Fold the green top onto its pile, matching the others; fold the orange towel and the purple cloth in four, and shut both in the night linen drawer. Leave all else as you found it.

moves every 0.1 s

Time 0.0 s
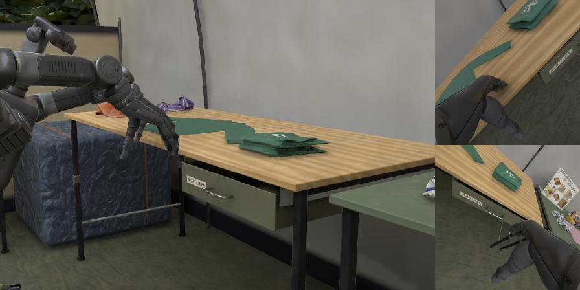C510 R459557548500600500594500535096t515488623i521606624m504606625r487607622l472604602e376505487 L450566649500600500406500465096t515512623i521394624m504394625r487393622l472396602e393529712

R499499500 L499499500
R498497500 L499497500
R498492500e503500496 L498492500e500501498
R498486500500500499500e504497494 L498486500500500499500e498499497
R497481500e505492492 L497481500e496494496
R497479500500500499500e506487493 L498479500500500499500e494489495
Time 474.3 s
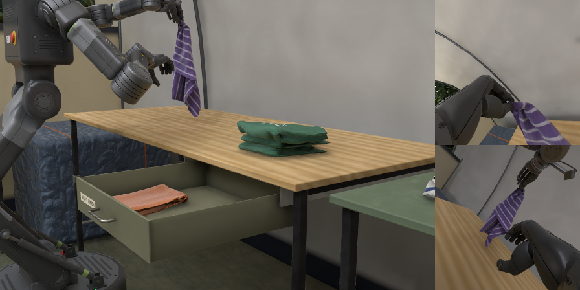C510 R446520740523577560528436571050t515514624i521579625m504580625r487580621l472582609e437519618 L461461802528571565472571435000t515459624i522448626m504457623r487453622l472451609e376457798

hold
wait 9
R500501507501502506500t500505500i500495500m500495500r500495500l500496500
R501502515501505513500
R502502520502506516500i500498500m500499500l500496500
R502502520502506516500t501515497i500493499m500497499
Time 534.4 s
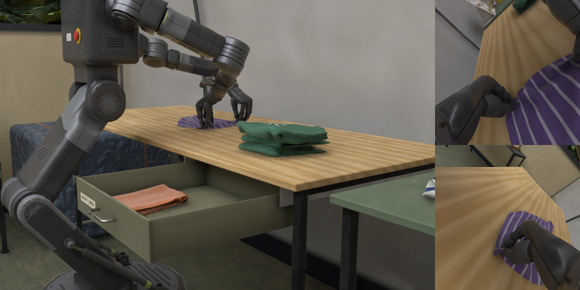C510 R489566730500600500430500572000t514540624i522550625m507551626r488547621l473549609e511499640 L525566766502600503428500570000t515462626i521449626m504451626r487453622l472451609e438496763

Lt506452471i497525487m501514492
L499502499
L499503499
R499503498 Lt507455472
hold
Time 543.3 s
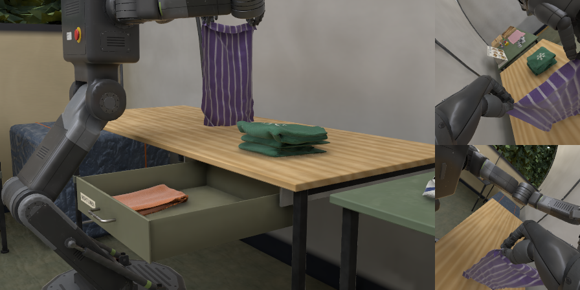C510 R492469701488598517444479580000t514540624i522550625m507551626r488547621l473549609e520459606 L533469730509599494443510581000t514459625i521449626m505451626r487453622l472451609e447452762

hold
hold
hold
hold
hold
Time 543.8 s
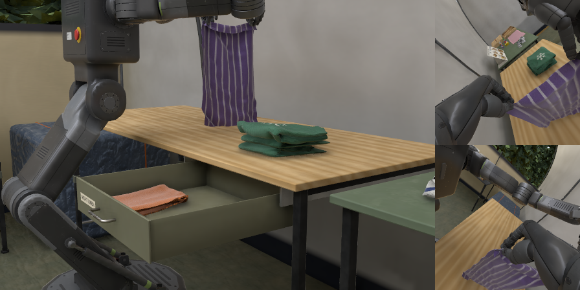C510 R492469701488598517444479580000t514540624i522550625m507551626r488547621l473549609e520459606 L533469730509599494443510581000t514459625i521449626m505451626r487453622l472451609e447452762

hold
hold
hold
hold
hold
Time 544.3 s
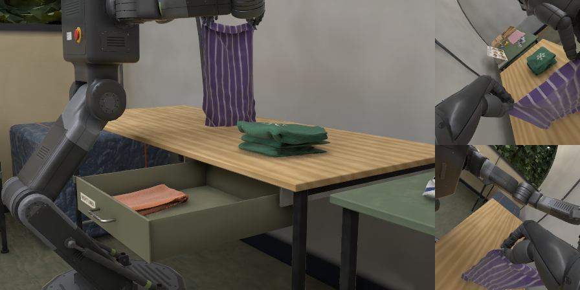C510 R492469701488598517444479580000t514540624i522550625m507551626r488547621l473549609e520459606 L533469730509599494443510581000t514459625i521449626m505451626r487453622l472451609e447452762

hold
hold
hold
hold
hold
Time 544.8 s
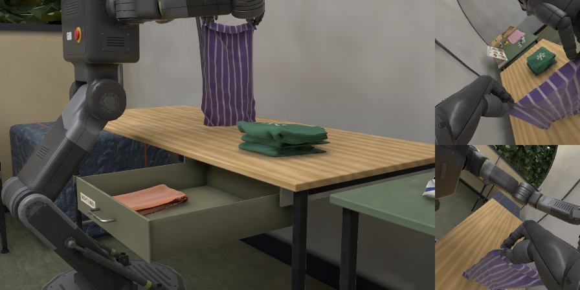C510 R492469701488598517444479580000t514540624i522550625m507551626r488547621l473549609e520459606 L533469730509599494443510581000t514459625i521449626m505451626r487453622l472451609e447452762

hold
hold
hold
hold
hold
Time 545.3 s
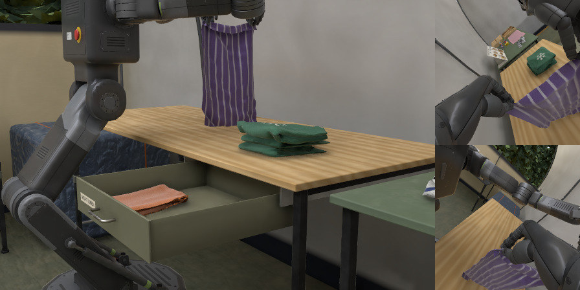C510 R492469701488598517444479580000t514540624i522550625m507551626r488547621l473549609e520459606 L533469730509599494443510581000t514459625i521449626m505451626r487453622l472451609e447452762

hold
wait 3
R500501496499501500500 L502500496499501499500
R502503491499502499500 L505502491499502499500
R503504488499502499500 L507504487499502499500
R503504488499502499500 L508504487498502499500
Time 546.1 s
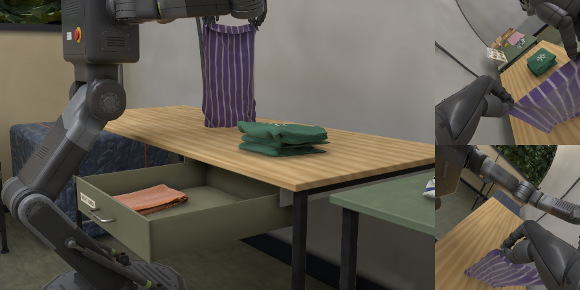C510 R493470698489598516446481582000t514540624i522550625m507551626r488547621l473549609e520460603 L536470727510599492445512582000t514459625i521449626m505451626r487453622l472451609e449453759

R503504489499501499500 L508504488498502499500
R503504490499501499500 L507505490498502499500
R501507494499501499500 L504508494
R499511498 L500512498
R498514500 L498513501500500499500
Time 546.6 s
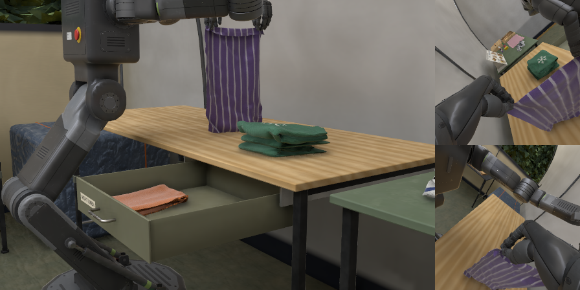C510 R495474694490598515447482583000t514540624i522550625m507551626r488547621l473549609e519462598 L539474722510599490447514584000t514459625i521449626m505451626r487453622l472451609e452455755

R498514502 L497513503
R495512506 L495512506501500500500
R492511511 L492511510
R490511514 L490510513501500501500
R489511515 L489511514501500501500
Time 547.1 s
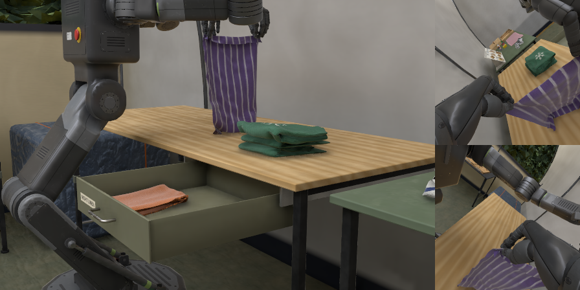C510 R492481697490598515447483583000t514540624i522550625m507551626r488547621l473549609e519465600 L537481726510599491447513584000t514459625i521449626m505451626r487453622l472451609e449460759

R490511514 L490511514
R490511514 L490511514501500501500
R489507516 L489507516502500501500
R487504518 L487504518
R486503520499500499500 L486503520501501501500
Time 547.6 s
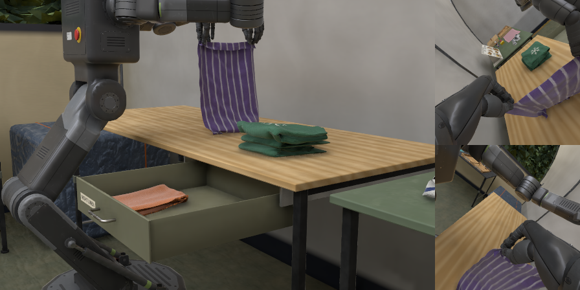C510 R487486705490598515447482583000t514540624i522550625m507551626r488547621l473549609e521467608 L532486734508599494446510584000t514459625i521449626m505451626r487453622l472451609e445464766

R486503520 L486502520501500501500
R486502520 L486502520502500501500
R486502519e502495522 L487502519
R486502520500500499500 L487502519501500501500e488501513
R487502520 L486503519501500501500
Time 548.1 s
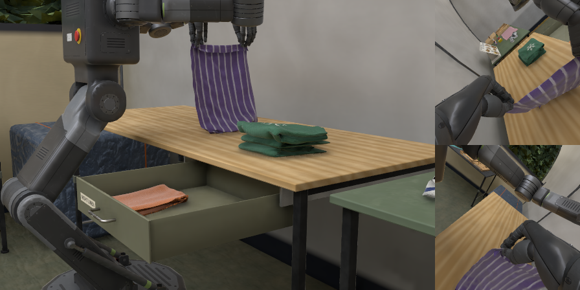C510 R481488715492599513447484583000t514540624i522550625m507551626r488547621l473549609e522465620 L526488744507600496446507584000t514459625i521449626m505451626r487453622l472451609e439466772

R487502520 L486501520502500501500
R486503519499500500500 L486503519
R486503518 L487503518501500501500
R487502518499501499500 L488503517501500501500
R492501511 L492501511
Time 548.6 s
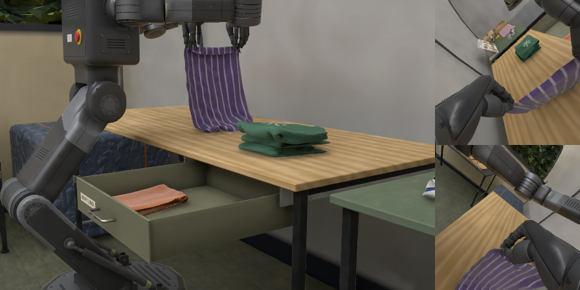C510 R474490726492599512447486584000t514540624i522550625m507551626r488547621l473549609e521464632 L519490754505600498446504584000t514459625i521449626m505450626r487453622l472451609e434467778

R496500504 L496499504
R500499499501500500500
hold
hold
hold
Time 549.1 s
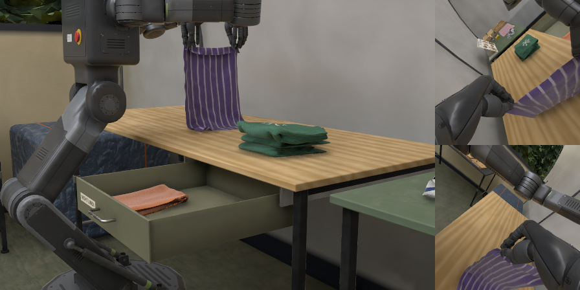C510 R474490727493599512447486584000t514540624i522550625m507551626r488547621l473549609e521464633 L518490755505600498446504584000t514459625i521449626m505450626r487453622l472451609e433467778

hold
hold
hold
R499499499
hold
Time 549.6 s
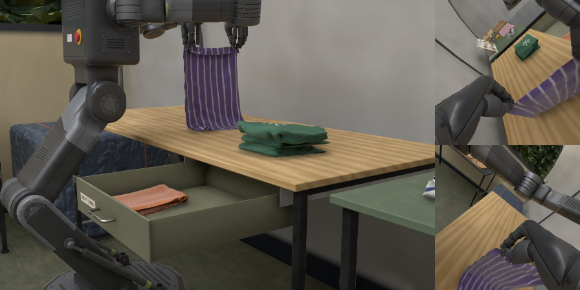C510 R474490727493599512447486584000t514540624i522550625m507551626r488547621l473549609e521464633 L518490756505600498446504584000t514459625i521449626m505450626r487453622l472451609e433467778

hold
hold
hold
hold
hold
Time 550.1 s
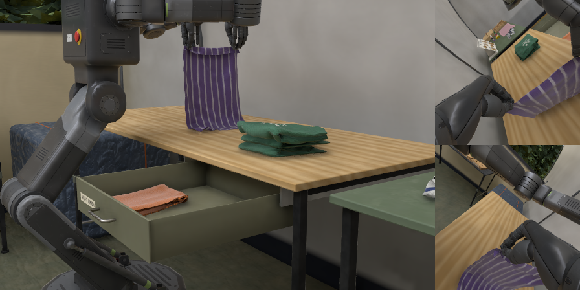C510 R474490727493599512447486584000t514540624i522550625m507551626r488547621l473549609e521464633 L518490756505600498446504584000t514459625i521449626m505450626r487453622l472451609e433467778

hold
hold
hold
hold
hold
R496505505499500500500 L496505505
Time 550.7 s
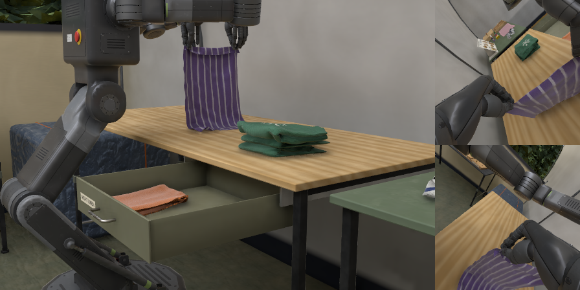C510 R474490727493599512447486584000t514540624i522550625m507551626r488547621l473549609e521464633 L518490756505600498446504584000t514459625i521449626m505450626r487453622l472451609e433467778

R492511510 L493511510501500500500
R490515513 L491515514
R490514514500500499500e497502515 L490514513
R490514513499500499500 L490514513
R491513512 L491513512
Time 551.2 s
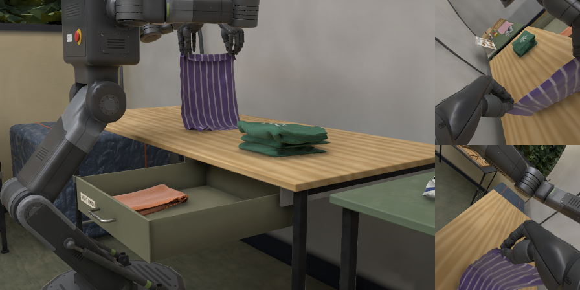C510 R470497733493599510447488584000t514540624i522550625m507551626r488547621l473549609e520466640 L514497762505600499446503584000t514459625i521449626m505450626r487453622l472451609e429471781

R491515512 L491514512501500500500
R491514513500500499500 L491514512
R491514513 L491514512
R491514512 L491513513e493504505
R491514512499500500500 L491514512e492503505
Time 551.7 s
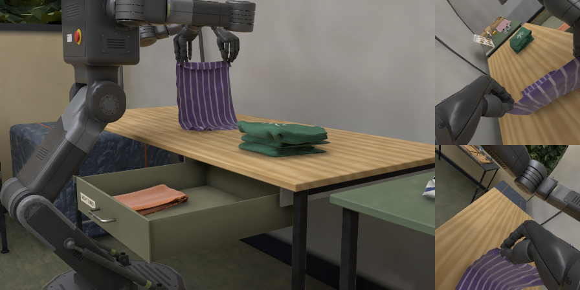C510 R465505740494599509446489584000t514540624i522550626m507551626r488547621l473549609e518469648 L510505769505600500446503584000t514459625i521449626m505450626r487453622l472451609e424475784

R491514512 L491514512501500501500
R491514512 L491515511
R491516511500500499500 L491515512
R491516511 L491516512
R491515512 L492515512
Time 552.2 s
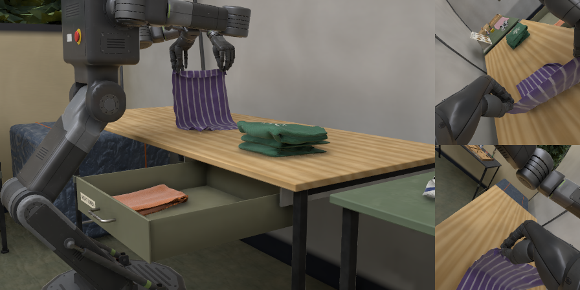C510 R460513747495600508446490584000t514540624i522550626m507551626r488547621l473549609e514473655 L506513776504600501446502584000t514459625i521449626m505450626r487453622l472451609e419478786

R491516512 L492516512501500500500
R491516512500500500500 L492515512
R491516512 L491515511
R492515512e492505514 L491515511
R491515511500500499500 L491515512501500500500
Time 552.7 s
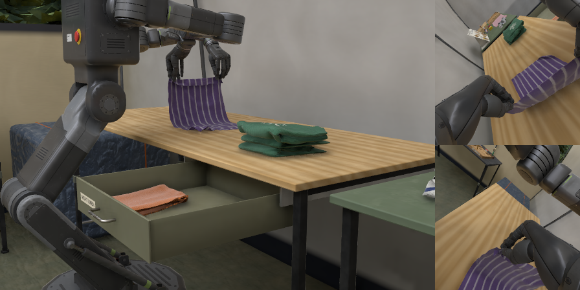C510 R456522754494600508446491584000t514540624i522550626m507551626r488547621l473549609e510477662 L501522783504600501446501584000t514459625i521449626m505450626r487453622l472451609e415482787

R493514509 L493515510
R498511501499500499500 L499511501
R504508491 L505507491
R509505485499501499500 L508504484
R509504484 L509505483
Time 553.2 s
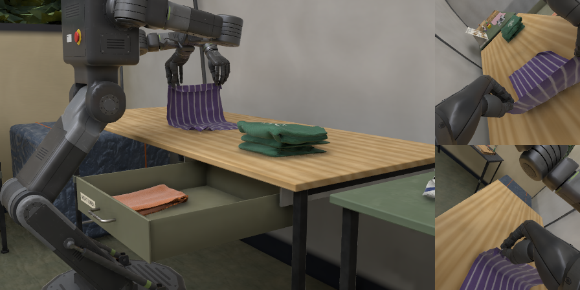C510 R456528754496600506446493584000t514540624i522550626m507551626r488547621l473549609e509479662 L501527784504600502446500584000t514459625i521449626m505450626r487453622l472451609e415485787

R508504485499500499500 L508505485
R507506486498500499500 L507505486e507500496
R508510486 L508509485
R508513485499500499500 L508513485
R509516484499500499500 L508516484
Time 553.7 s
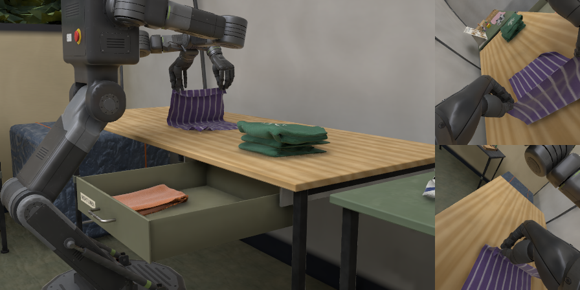C510 R461533747498600504446496584000t514540624i522550626m507551626r488547621l473549609e512481656 L506533775504600502446500584000t514459625i521449626m505450626r487453622l472451609e419487784

R509515484 L509515484
R508515485498500500500 L509515485
R508516485498500499500 L508516484
R508516485 L508515485
R509516484499500499500 L508516485
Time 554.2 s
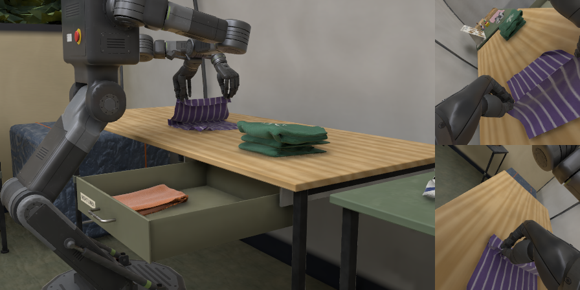C510 R465541739499600501446498584000t514541624i522550626m507551626r488547621l473549609e514485649 L511541768504600502446500584000t514459625i521449626m505450626r487453622l472451609e423491780

R509516484 L509516485
R508515486499500499500 L508514485
R504509491 L505508490
R501502496499500500500
hold
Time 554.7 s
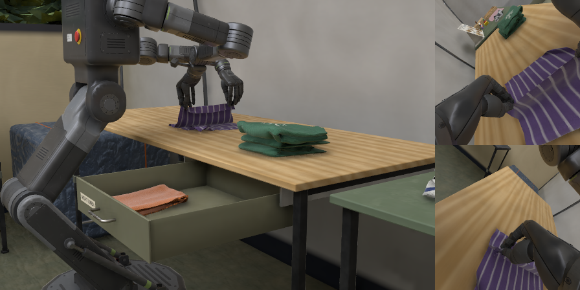C510 R469547734500600500446500584000t514541624i522550626m507551626r488547621l473549609e515487645 L514547763504600502446500584000t514459625i521449626m505450626r487453622l472451609e426494777

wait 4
R500499499 L500499499
hold
R500499499
hold
hold
hold
R500499498 L500499499
